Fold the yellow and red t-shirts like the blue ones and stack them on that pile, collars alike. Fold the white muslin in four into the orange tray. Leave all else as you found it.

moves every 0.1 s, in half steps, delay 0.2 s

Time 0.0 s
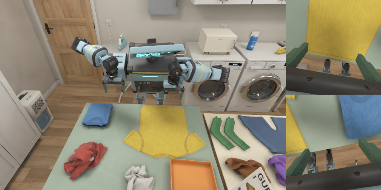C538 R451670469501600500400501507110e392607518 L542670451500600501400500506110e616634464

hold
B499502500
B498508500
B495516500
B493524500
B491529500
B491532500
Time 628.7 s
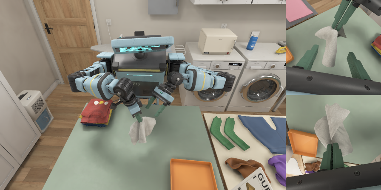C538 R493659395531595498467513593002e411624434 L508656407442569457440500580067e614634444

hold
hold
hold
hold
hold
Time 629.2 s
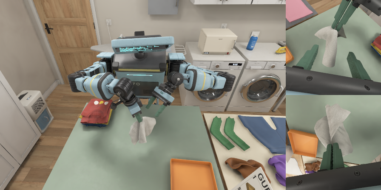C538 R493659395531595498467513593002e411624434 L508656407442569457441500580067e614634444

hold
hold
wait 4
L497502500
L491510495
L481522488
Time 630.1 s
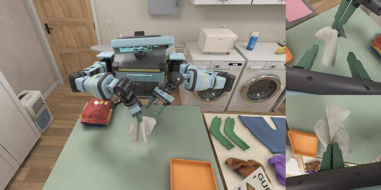C538 R493659395531595498467513593002e411624434 L508656407442569457441500580067e614634444

L478526483
L478526483
L479526484
L478526486
L478526486
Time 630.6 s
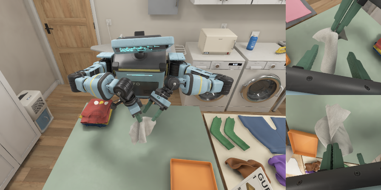C538 R493659395531595498467513593002e411624434 L503662404442569457441500580067e611636440

L481526485
L487516490e489502491
hold
hold
hold
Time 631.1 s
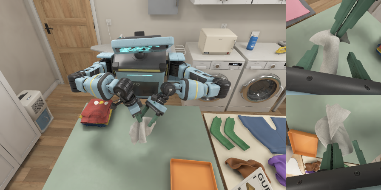C538 R493659395531595498467513593002e411624434 L498668400442569457440500580067e606639436

hold
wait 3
L497504498500500500493
L494508495500500500483
hold
hold
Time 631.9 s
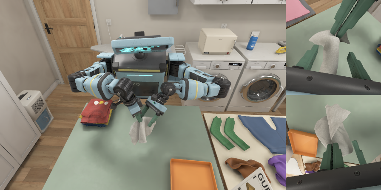C538 R493659395531595498467513593002e411624434 L498668400442569457440500580064e606639436

hold
L500500500500500500490
hold
L500500500500500500492
hold
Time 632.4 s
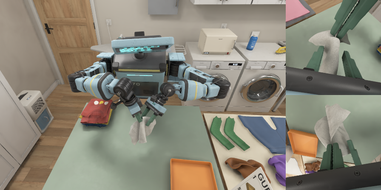C538 R493659395531595498467513593002e411624434 L497668400442569457440500580040e605639436

L500500500500500500492
hold
hold
hold
L500500500500500500490
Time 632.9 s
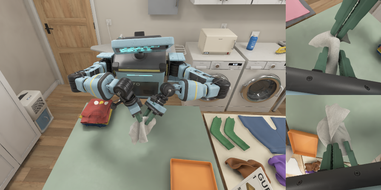C538 R493659395531595498467513593002e411624434 L497668400442569457440500580024e605639436

L500500500500500500490
L500500500500500500503
hold
L500500500500500500491
L500500500500500500491
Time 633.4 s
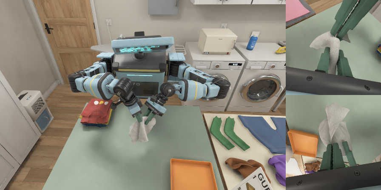C538 R493659395531595498467513593002e411624434 L497668400442569457440500580017e605639436

hold
hold
L500500500500500500496
hold
L500500500500500500495
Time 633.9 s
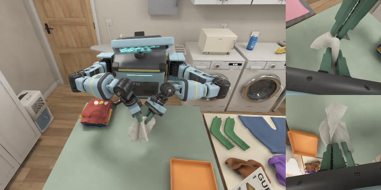C538 R493659395531595498467513593002e411624434 L497668400442569457440500580010e605639436

hold
hold
hold
hold
hold
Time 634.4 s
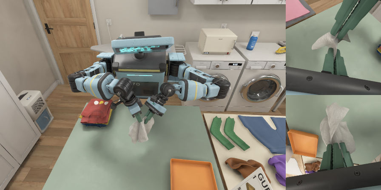C538 R493659395531595498466513593002e411624434 L497668399442569457440500580002e605639436

hold
hold
hold
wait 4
R500500500500500500510
R500500500500500500508
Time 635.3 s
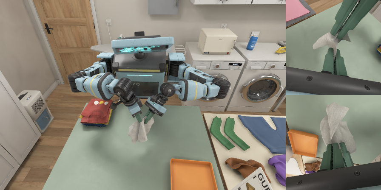C538 R493659395531595498466513593002e411624434 L497668400442569457440500580002e605639436

hold
hold
R500500500500500500510
hold
hold
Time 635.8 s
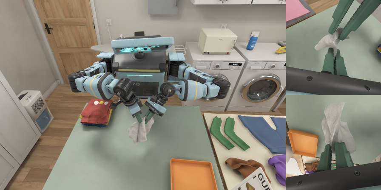C538 R493659395531595498466513593010e411624434 L497668400442569457440500580002e605639436

hold
R500498500
R490480500
R477454497500500500506
R461452492498498499500
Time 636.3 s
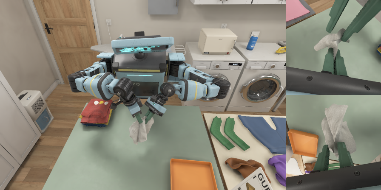C538 R493659395531595498466513593020e411624434 L497668400442569457440500580002e605639436

R450470489498494496506
R444484487498490496500e458502515
R444490487495488496500e462500513
R445496490494486495500
R442508493492482494500
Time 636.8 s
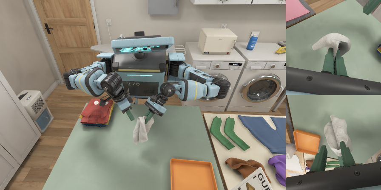C538 R481650393533594498462516591030e404622436 L497668399442569457440500580002e605639436

R441516492491480493500
R441520492491478493500
R458514495494484495500
R483506499
L502500501
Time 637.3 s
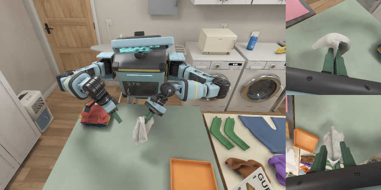C538 R465653391540592497448525582030e391628441 L497668400442569457440500580002e605639436

hold
hold
hold
hold
hold
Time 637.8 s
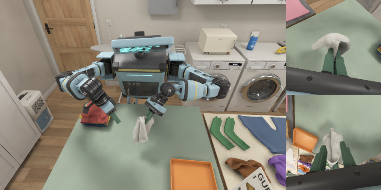C538 R465653391540592497447526581030e389629442 L497669400442569457440500580002e605639436

hold
hold
hold
hold
hold
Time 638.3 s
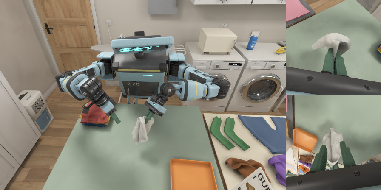C538 R465653391540592497447526581030e390629442 L497669400442569457440500580002e605639436

L511500493501496498500
L523502483505492496500
L533502477508490496500
L540504475509488495500
L545504471509486495500
L548504467511484493500
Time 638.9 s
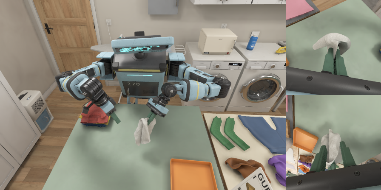C538 R465653391540592497447526581030e390629442 L501669397445572457437498577002e607639437

L553504465511484493500
L557504463512482491500e516488512
L561506461512482491500
L562506459515480491500
L564506456515480491500
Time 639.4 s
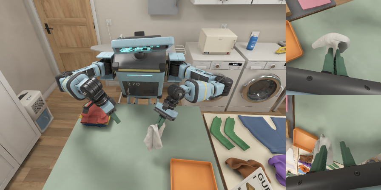C538 R465653391540592497447526581030e390629441 L515670388456579458426495567002e611638440

L565506455515478491500
R500500500 L567506456515478491500
L570506455515478491500e499488502
L568506454513478490500
L568506454513478490500
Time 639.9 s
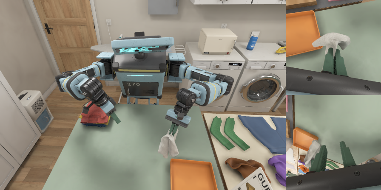C538 R465653391540592497447526581030e390629441 L532672377470588462415493552002e612637441

L567512456516478489500
L567504456515478491500
L566504457515480491500
L565504459513480490500
L561504461512480491500
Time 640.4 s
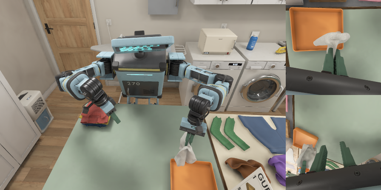C538 R465653391540592497447526581030e389628442 L551673365484594470406494533002e609635439

L558504461512482491500
L555506464511484493500
L550504468508486493500e472488481
L545504471506490495500
L541500473
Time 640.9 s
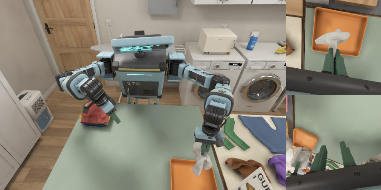C538 R465653391540592497447526581030e389628442 L567675355495598481401498516002e602634435

L534500476
L527502481
L516502489
hold
hold
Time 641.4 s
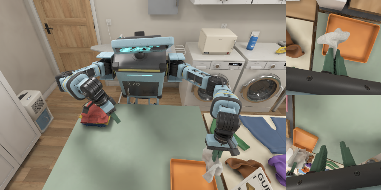C538 R465653391540592497447526581030e390629442 L577675348498599483401500512002e597633431

L500500500
hold
hold
hold
hold
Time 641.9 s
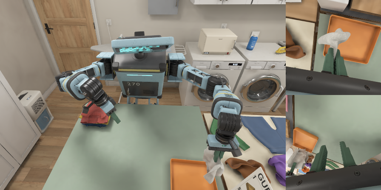C538 R465653391540592497447526581030e390629442 L578675347498599483401500512002e597633431

hold
hold
hold
hold
hold
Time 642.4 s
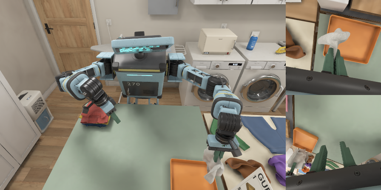C538 R465653391540592497447526581030e390629442 L578675347498599483401500512002e597633431

hold
hold
hold
hold
hold
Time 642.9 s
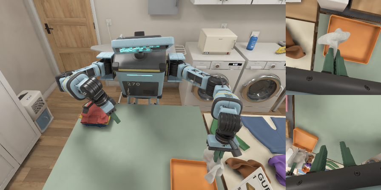C538 R465653391540592497447526581030e389629442 L578675347498599483401500512002e597633431

hold
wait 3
R500500500498500499500 L499500502
R503500502495500496500 L492496504500496500500
R508498503494500495500 L485492509500492500500
R509498505489500494500 L477488513500488500500
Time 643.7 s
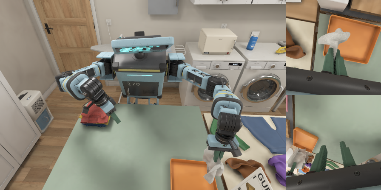C538 R465653391540591497447526581030e389629442 L578675348498599483401500512002e597633431

R511498506488500493503 L475486516500488500500
R512496507486500492500 L471484518500486500500
R515496507485500491500 L467482520499484502500
R515496507483500489500 L463480522500482500500
R515498509481498488500e478504516 L460480522500482500500
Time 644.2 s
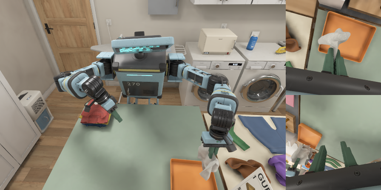C538 R467652392546588488449537578033e386630444 L572672351500599483400500502002e598632432

R517496511479500488500e478506516 L457480523500480500500
R518496509479500488504e478510516 L456478524500480500500e494482501
R520498510480500487500 L455478526500480500500e491480498
R520494510478500486505 L454474527499478502500
R520498510477500487500 L452476529502478501500
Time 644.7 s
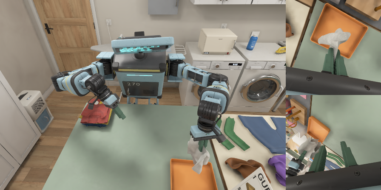C538 R472652394554580473454555569034e380633447 L561667357503598483401500485002e598629432

R520498510477500487500 L452476529500478500500
R521496512475498486500 L451476528500476500500
R521496512475498486503 L451476528500476500500
R520496510477500487500 L451474528502476501500
R520496510477500487500 L451474528500478500500e474478495
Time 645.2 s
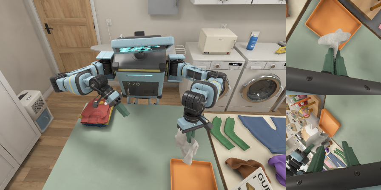C538 R477651397564565458462574555039e375637451 L548660365506598483407500464002e594624431

R520496510477500487500 L454476527500478500500e476474499
R520498510478500486503 L454476527499478502500
R519498512480500487500 L456478527500478500500
R520496510479498488500 L455474526500480500500
R520498510480498490500 L459480524502480501500
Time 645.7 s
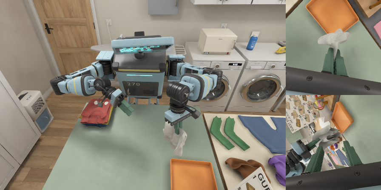C538 R483651400571546446472588538045e373643453 L536654372510598485416500445002e587619430

R517498511481500488503e503530500 L460480522502480501500e473476499
R515496509481500488500 L463480522500482500500e472470504
R514498508483500489500 L466482522500484500500e474470505
R512500507486500492500 L468486518499486502500
R512498504488500493500 L472486514499486502500
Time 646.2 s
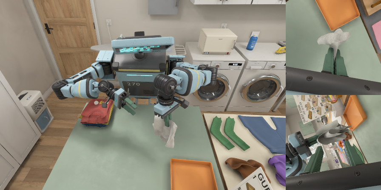C538 R487649403575527440482596521048e373652453 L524648378512598488428500431002e579613429

R512498504488500493500 L477488513500488500500
R509500505489500494500 L481490511500492500500e484482505
R505500504 L489494507500496500500
hold
L500500500
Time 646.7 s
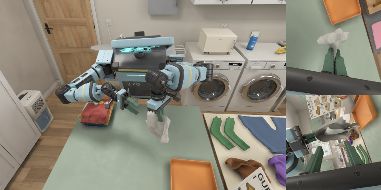C538 R491649404577515437489599510048e375661452 L517645382513598489436500423002e573608430

hold
R498500499
hold
hold
hold
hold
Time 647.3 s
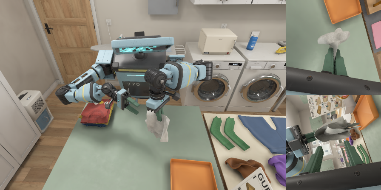C538 R491649404577514437489599509048e375661452 L517644383513598489436500423002e573608430

hold
hold
hold
R503500500491500505500
R503502500483498509497 L500498500502502501500
R504502498477498513500 L500498500502506501500
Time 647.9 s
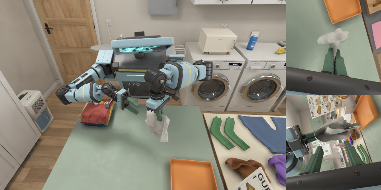C538 R491649404577514437489599509048e375661452 L517644383513598489436500423002e573608430

R504500498476498514497 L500500500502508501500
R506500499473498515500e498492499 L500502500503508502500
R504500498473498515496 L500500500503508502500
R504502498472498516500 L500500500503508502500
R504502498472498516500 L500502500503508502500
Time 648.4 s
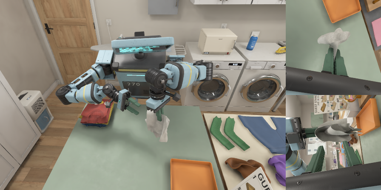C538 R492649404576510436478597488042e376661452 L517644383511599490432500426002e573608430

R503500500477498513500 L500500500503508502500
R503500500483498509497 L500500500502506501500
R503500500485498509500 L500500500502506501500
R503502500485498509500 L500500500502506501500
R501500498485498509500 L500498500502504501500
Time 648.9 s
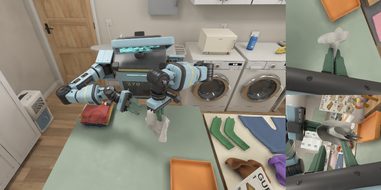C538 R493649403577505436467588467035e376661452 L517644383509599491427501432002e574609430

R501500498485498509496 L500500500502504501500
R503498500485498509500 L500500500502506501500
R503500500485500509500 L500500500502506501500
R503500500484500508500 L500500500502504501500
R503502500484498508497 L500500500502504501500
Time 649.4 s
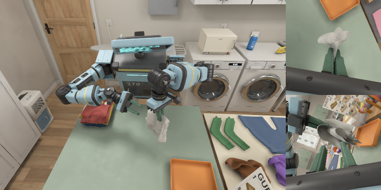C538 R493649403578502437461580454031e376660452 L517644383507599492424501436002e575610429

R502502497485498509500e498492499 L500500500502506501500
R502500497484498511497 L500500500502506501500
R504500498480498513500 L500500500503508502500
R503502500473498515497 L500500500503508502500
R504500498472498516500 L500500500503508502500
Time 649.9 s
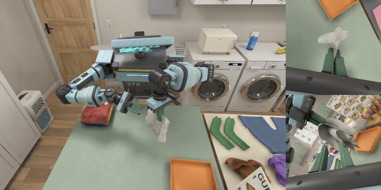C538 R494649403578499438455569443025e376659451 L517644383505600494420500439002e575610429

R504500498472498516497 L500500500503510502500
R506500499473498515500 L500500500503508502500
R504502498476498514500 L500500500502506501500
R504502498477498513500e500490497 L500500500502506501500
R503500500481498511500 L500500500502506501500
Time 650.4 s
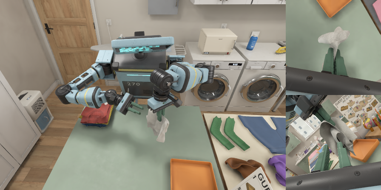C538 R495649402580495440448545427019e376659451 L517644383503600496416500446002e575611429

R502500501489498507500
R500500500496500502497
hold
R500500500500500500500
hold
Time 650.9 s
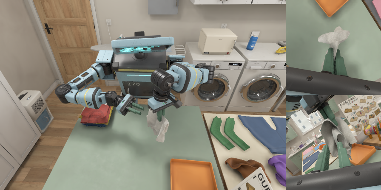C538 R496650402581493442446531421016e376658451 L517644383502600497414500449002e575612429

hold
hold
R506502492
R511504486
R515506484
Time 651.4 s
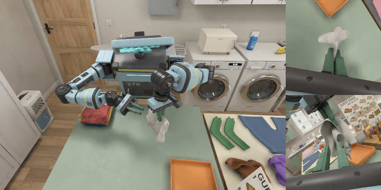C538 R496650402581493442446531421016e376658451 L517644383502600497414500449002e575612429

R515506484
R514502485
R514500488
R514498488
R516498489
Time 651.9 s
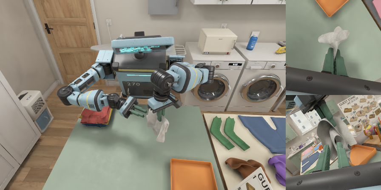C538 R500651398581493442446531421016e380659448 L517644383502600497414500449002e575612429

R521496489
R524496486
R525494487
R523494490
R521494493
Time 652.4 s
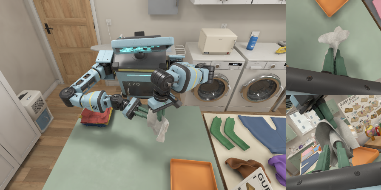C538 R505650394581493442446531421016e385659444 L517644383502600497414500449002e575612429

R518494493
R511496496
hold
hold
hold
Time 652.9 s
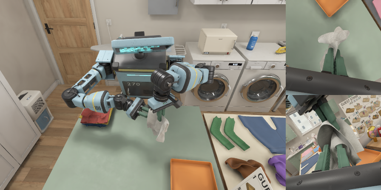C538 R510648393581493442446531421016e390658441 L517644383502600497414500449002e575612429

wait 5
R501500498500500500496
R502500497500500500492
hold
R503500500500500500497
R503500500500500500495
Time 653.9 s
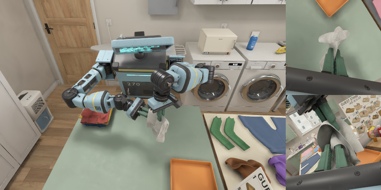C538 R510649393581493442446531421011e390658441 L517644383502600497414500449002e575612429

R500500500500500500495
hold
hold
hold
hold
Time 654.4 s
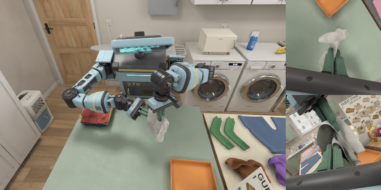C538 R510648393581493442446531421002e390658441 L517644383502600497414500449002e575612429

hold
hold
hold
hold
hold
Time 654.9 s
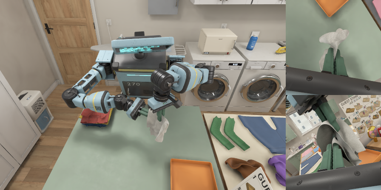C538 R510649393581493442446531421002e390658441 L517644383502600497414500449002e575612429

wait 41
L500500500500500500510
hold
hold
hold
L500500500500500500512
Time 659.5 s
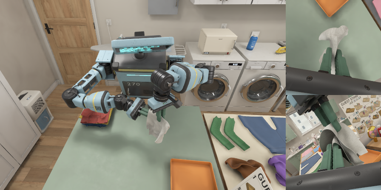C538 R510648393581493442446531421002e390658441 L517644383502600497414500449012e575612429

hold
hold
hold
L500500500500500500516
hold
